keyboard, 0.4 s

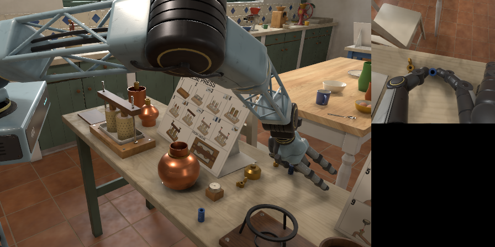R 365 545 847, 38 83 41, 73 0 -68, 13, tips 0 -21 176, 30 122 160, 0 16 178, -30 122 160. Camera 580, 0 42 91, 100 0 0

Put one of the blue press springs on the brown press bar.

> r64 x13 thumb 0 1 0 index 0 -8 6 middle 0 -1 0 ring 0 -8 6
